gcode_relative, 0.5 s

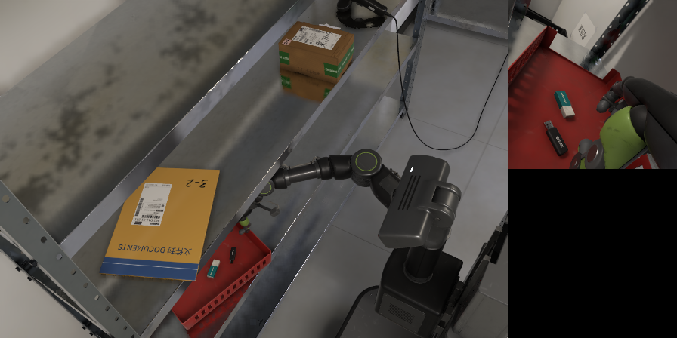R 594 61 88, 0 22 -97, 56 81 19, 28, tips 18 21 97, 19 80 97, 7 50 71, -12 46 64, -26 44 58. Camera 9 572 1363, 41 -47 -78, -83 -55 -11

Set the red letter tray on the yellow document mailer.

G91 G1 X-8.7 Y-46.7 Z10.4 A3.7 B-1.5 C15.2 S28.1
